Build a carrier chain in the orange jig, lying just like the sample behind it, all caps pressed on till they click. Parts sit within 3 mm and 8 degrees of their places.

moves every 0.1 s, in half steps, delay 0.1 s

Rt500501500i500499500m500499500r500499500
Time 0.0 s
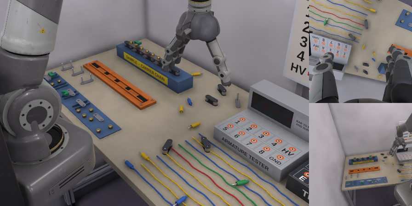C533 R523631486500600500421500561152t500408676i530590678m500590678r470590678e455516432

R500500502t500509500i500491500m500491500r500491500
R503502503500502500500t500512500i500488500m500488500r500488500
R508506506500506500500t500511499i500489499m500489499r500489499
R511510510500508500500t500508499i500490499m500490499r500490499
R514512515500510500500t500507500i500489500m500489500r500489500
R517512521500512500500t500506500i500488500m500488500r500488500
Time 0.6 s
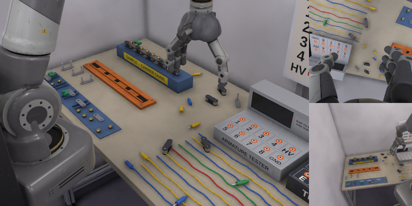C533 R525633488500600500424500565128t500422676i530573678m500573678r470573678e457518434

R520516524500514502500t500507500i500488500m500488500r500488500
R525520527502516501500t500507499i500488500m500488500r500488500
R527522528502518500500t500508499i500488500m500488500r500488500
R528520530502518500500t500509499i500488500m500488500r500488500
R528520530502520500500t500510500i500488500m500488500r500488500
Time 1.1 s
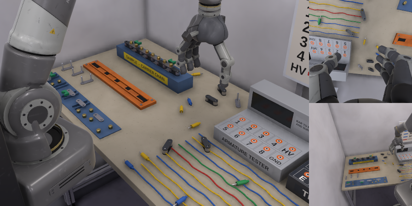C533 R532638495499600501435499576099t500432676i530555678m500555678r470555678e465523441

R530522530500520500500t500511500i500488500m500488500r500488500
R528524530500520500500t500511500i500488500m500488500r500488500
R528524530502518500500t500511500i500495500m500495500r500495500
R528522530502518500500t500510500i500495500m500495500r500495500
R528522530502520500500t500512500
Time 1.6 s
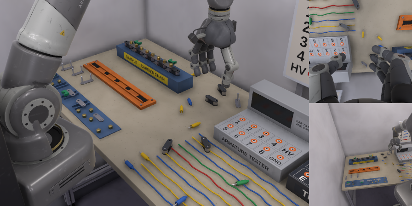C533 R540644504499600501450498586070t500447676i530540678m500540678r470540678e473530449

R528522532502520500500t500512500i500498500m500498500r500498500
R528522530502520500500t500507499i500495499m500495499r500495499
R528522530502518500500t500503500i500499500m500499500r500499500
R528524530502518500500t500505500i500498500m500498500r500498500
R528524530502520500500t500502500i500502500m500502500r500502500
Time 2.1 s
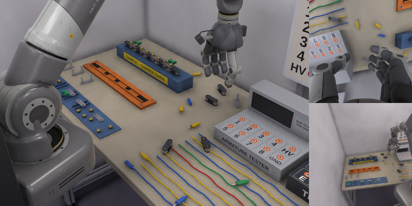C533 R547650512498600502467497594055t500458675i530536678m500536678r470536678e479539457

R527524528502520500500
R527526528502518500500
R527528528501518498500
R525528529501518498500
R524528529502516500500
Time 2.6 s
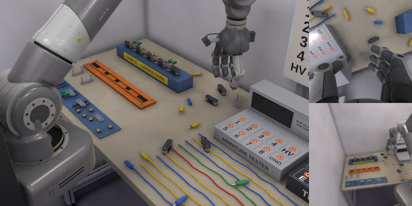C533 R555658520499600503485497599054t500460675i530538678m500538678r470538678e485549464

R525530527502516500500
R525534525502516500500
R522534523502516500500
R519534520502514500500
R516534517501512498500
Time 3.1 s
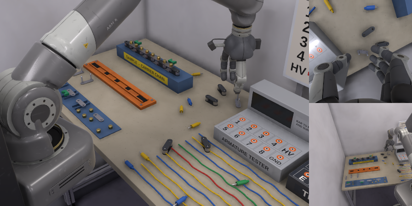C533 R562666528499600504500496600054t500460675i530538678m500538678r470538678e490561469

R513534513501508498500
R509530512502506500500
R508526506
R505522503500504500500
R503518503
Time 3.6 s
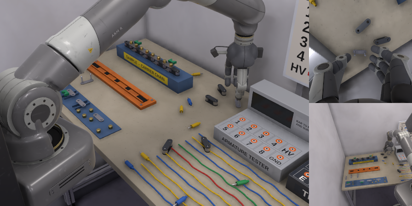C533 R564675531500600505507495600054t500460675i530538678m500538678r470538678e492568472

R500514502
R500510500
R500506500
hold
hold
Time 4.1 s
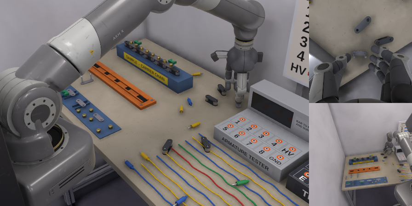C533 R565678531500600505508495600054t500460675i530538678m500538678r470538678e493570472

hold
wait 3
R503500497
R505502497
R506508499
R506512499
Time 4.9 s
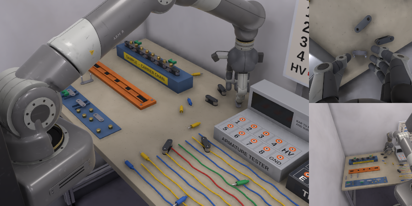C533 R566678531500600505508495600054t500460675i530538678m500538678r470538678e493570472

R504514499
R500514500
R498512500
R500508500
R500504500
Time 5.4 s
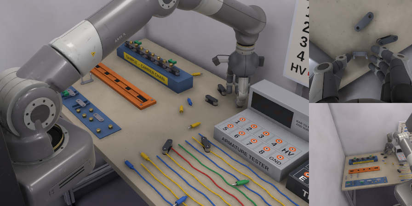C533 R566682531500600505508495600054t500460675i530538678m500538678r470538678e494572473

hold
hold
hold
R500500500t500508500i500492500m500492500r500492500
R500502500t500511500i500489500m500489500r500489500
Rt500504500i500498500m500498500r500498500
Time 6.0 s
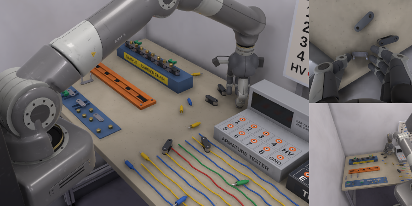C533 R566682531500600505508495600043t500465676i530532678m500532678r470532678e494573473

Rt500503500i500499500m500499500r500499500
Rt500505498i500499499m500498499r500499499
Rt500509498i500496499m500495499r500496499
hold
Ri500497500m500493499r500497500
Rt500507499i500497500m500492499r500497500
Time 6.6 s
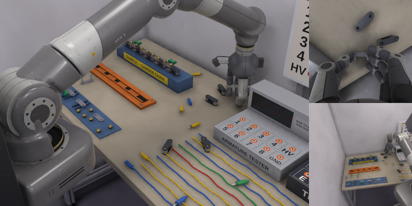C533 R566683531500600505508495600040t500470675i530527677m500533678r470527677e494573473

Rm500491499
R500496500i500498500m500490498r500498500
R496480501t500507498i500498500m500489498r500498500
R489458505500498500500i500498500r500498500
R467432516500494500500
R443418526500490500500
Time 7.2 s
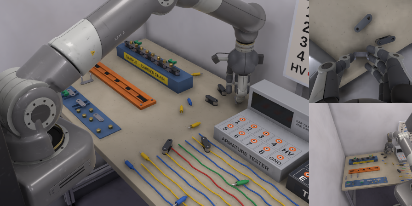C533 R565678531500600505507495600039t500471675i530525677m500533679r470525677e493569472

R417424539500486500500
R401440549500484500500
R391458553498482500500e436454517
R388470554498482500500
R386478554498482500500
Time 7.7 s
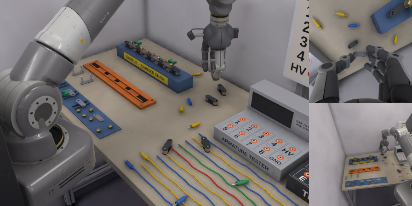C533 R539660543500600505492495600039t500471675i530524677m500533679r470524677e475551474

R386484554500482502500
R386490554500482502500
R384492555498482500500
R384496555498480500500
R384498557500480502500
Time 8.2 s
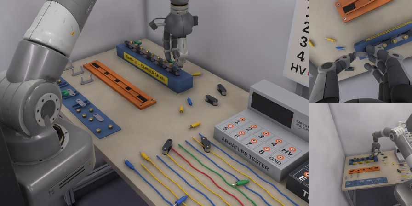C533 R507656559499600505475495597039t500471675i530524677m500533679r470524677e461546479

R386500554500482502500
R384500555500482500500t500507498i500499500m500488497r500499500
R384504557500482500500
R386506556500482502500
R386512554500482502500
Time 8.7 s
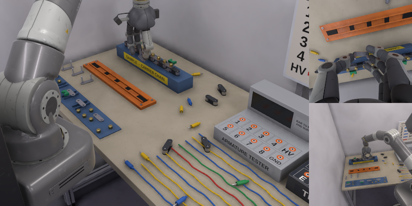C533 R475657574498600504458495591039t500471675i530523677m500533679r470523677e449549486

R386518554502480500500
R387528552500482500500e447538537
R393538551500484500500
R408554545502484501500
R430564533502488501500
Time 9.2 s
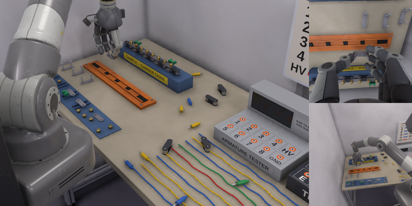C533 R444664589497600503443496582039t500471675i530523677m500533679r470523677e436560496

R460558520
R484544510502498500500
R499522502
hold
hold
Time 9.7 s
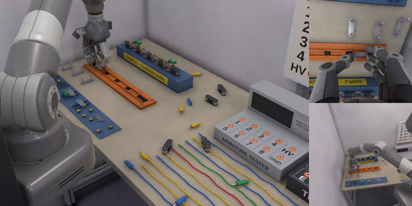C533 R437676593497600504440495580039t500471675i530523677m500533679r470523677e434567500

hold
hold
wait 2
R508500498502500501500
R512502497505500503500
R510502500
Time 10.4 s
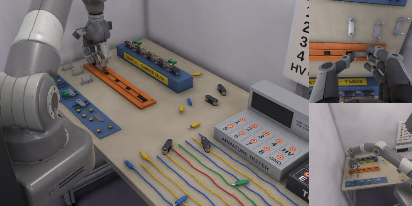C533 R438676592496600505440493580039t500471675i530523677m500533679r470523677e435566499

R504506499
R498510500
R500512500
R500510500
R500508500
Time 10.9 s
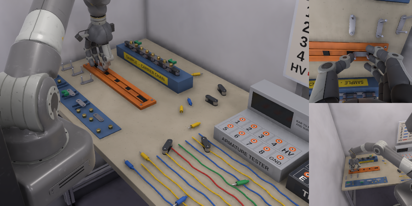C533 R439679592495600506440492580039t500471675i530523677m500533679r470523677e436567499

hold
hold
R500500498
hold
hold
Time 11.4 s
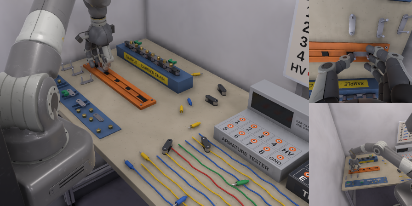C533 R438679592495600506440492580039t500471675i530523677m500533679r470523677e436567499

hold
R500500500t500504500m500493499
Rt500499500m500499500
R500502500t500499500i500502500m500502500r500502500
Rt500497500i500503500m500503500r500503500
Rt500496500i500505500m500504500r500505500
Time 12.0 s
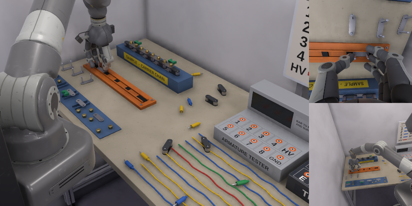C533 R438680592495600506440492580042t500469676i530524677m500535679r470524677e436567499

Rt500493500i500510501m500506500r500510501
Ri500510501m500503499r500510501
Rm500499499
R500496500t500497500i500505500m500498499r500505500
R500480498500498500500i500503500m500499500r500503500
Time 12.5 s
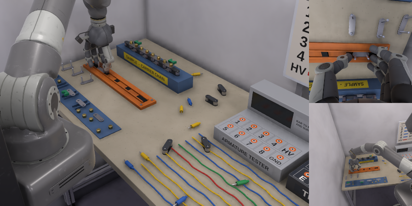C533 R438680592495600506440492580053t500462676i530535678m500538678r470535678e436567499

R499466496500492500500
R493470487500472500500t500499500
R485484479500450500500
R481494474500434500500
R478498470500426502500
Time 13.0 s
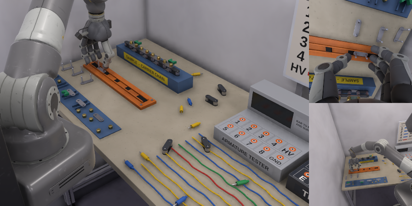C533 R436674589494600505421492560054t500461676i530537678m500538678r470537678e438561496

R476500469500422502500
R476500469500422500500
R476500467498422500500
R476500467498424500500
R478502470499428502500
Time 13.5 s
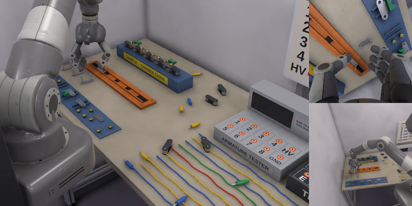C533 R429674580491600499401491490054t500461676i530537678m500538678r470537678e443558494

R479504474499434502500
R485510481500452500500
R491514488500470500500
R494510493498486500500
hold
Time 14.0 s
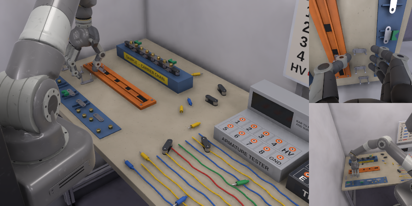C533 R425676575492600495416491447054t500461676i530537678m500538678r470537678e444558494

R500500500500500500500
hold
R502500500
hold
hold
hold
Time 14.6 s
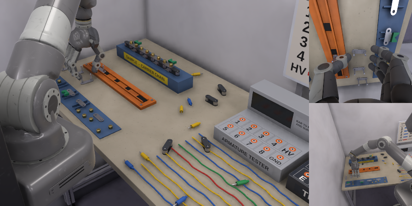C533 R425676575492600495416490446054t500461676i530537678m500538678r470537678e444558494

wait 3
R500510500t500508500i500492500m500492500r500492500
R502520500t500511500i500489500m500488500r500489500
R501524498t500502500i500499500m500499500r500499500
R501518498t500505499i500499500m500498500r500499500
R500510500t500505499i500499500m500497499r500499500
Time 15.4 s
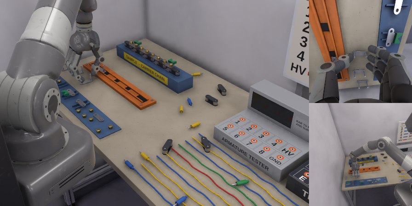C533 R425681574492600495416490446043t500467676i530532678m500533678r470532678e445561495

Rt500507499i500496500r500496500
R500500500t500506499m500495499
Rt500506498i500497499m500493498r500497499
Rt500504499i500499500m500493499r500499500
Rt500503500m500494499
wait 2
R504482501500508500500t500503499
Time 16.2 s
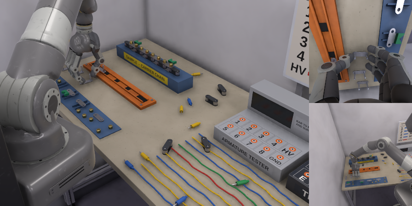C533 R425681574492600495416490446040t500469676i530527678m500533678r470527678e444561495

R511464502500518500500
R523460501500538500500
R533468500500558500500
R538478503500568500500t500505499
R540488505500570500500t500506499i500499500m500493499r500499500
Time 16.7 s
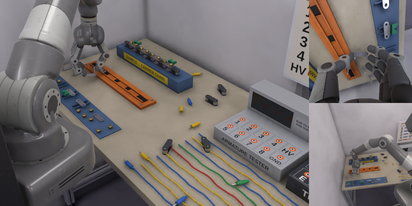C533 R432673575491600499402491485040t500469676i530527678m500532678r470527678e445554491

R542494504500572500500t500507498e494486491
R542498504500572500500t500507498i500498499m500492498r500498499
R540498503500572500500t500507498m500491498
R542500502500572500500t500507498i500498499m500490498r500498499
R540504503500568500500t500508498i500498500m500489498r500498500
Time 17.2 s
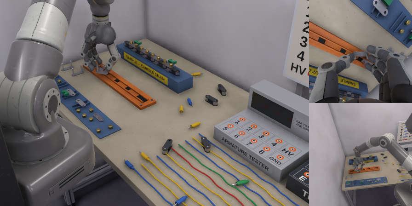C533 R443672576492600505415491552039t500470675i530525677m500533679r470525677e444551489

R534506504500560500500
R523510503500544500500
R515512501500528500500
R508510500
R502504500500504498500
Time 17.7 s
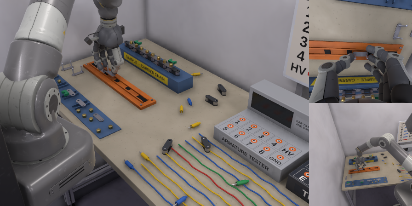C533 R449675577494600507439490579039t500471675i530524677m500533679r470524677e443552490

Rt500505499i500501500m500490498r500501500
Rt500503500i500502501m500491498r500502501
hold
hold
Rm500492498
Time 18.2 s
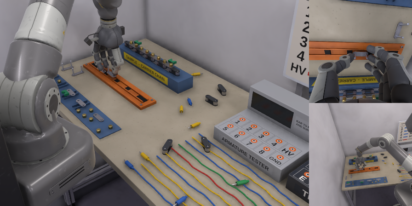C533 R449675577495600507440491579040t500469676i530525678m500532679r470525678e442552490

hold
hold
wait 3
R500502500500496500500
R498506500498494499500
R500510500
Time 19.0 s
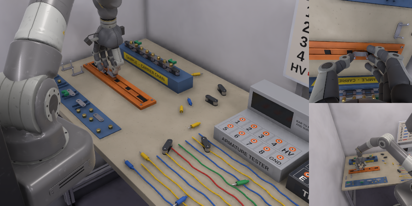C533 R449675577495600507438491578040t500469676i530526678m500532679r470526678e442553490

R500510502
R500508500
R500508500
hold
hold
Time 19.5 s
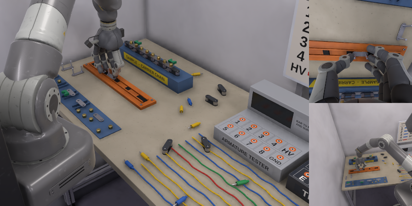C533 R449678577495600506437492578040t500469676i530526678m500532679r470526678e442554491

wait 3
R500502500t500503499m500497499
Rt500499500m500499500
Rt500498500i500502500m500501500r500502500
Rt500497500i500503500m500503500r500503500
Rt500496500i500505500m500504500r500505500
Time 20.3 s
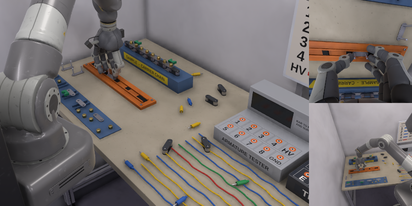C533 R449678577495600506437492578043t500467676i530526678m500533679r470526678e442554491

Rt500493500i500509500m500507500r500509500
Rt500495500i500508500m500503500r500508500
Rm500500499
R500496498t500498499i500503500m500499499r500503500
R500482498i500502500r500502500
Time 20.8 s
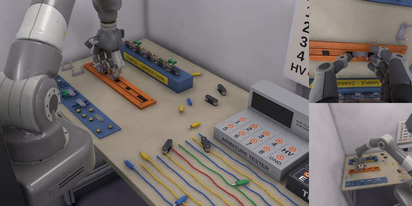C533 R449678577495600506437492578053t500461676i530536678m500538678r470536678e442554491

R496466501500504500500
R483466508502520500500
R468478514502540500500
R453492518500558500500
R445496521500568500500
